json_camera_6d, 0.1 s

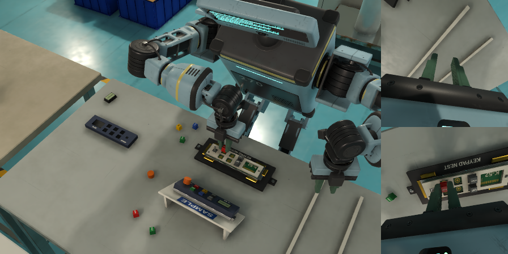R 112 64 1264, 3 67 75, 85 38 -37, 13. L 368 167 1060, 3 66 75, 100 2 -6, 30. Base. Camera 1042, -3 -66 -75
{"right": {"position": [0.112, 0.064, 1.264], "rotation": [0.532, -0.643, 0.551, 0.846, 0.379, -0.374], "gripper": 0.013}, "left": {"position": [0.368, 0.167, 1.060], "rotation": [0.057, -0.751, 0.658, 0.998, 0.020, -0.063], "gripper": 0.030}, "base": [0.000, 0.000, 0.000]}

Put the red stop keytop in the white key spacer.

{"right": {"position": [0.111, 0.067, 1.269], "rotation": [0.532, -0.642, 0.552, 0.847, 0.385, -0.368], "gripper": 0.008}, "left": {"position": [0.368, 0.167, 1.060], "rotation": [0.057, -0.751, 0.658, 0.998, 0.020, -0.064], "gripper": 0.030}, "base": [0.000, 0.000, 0.000]}
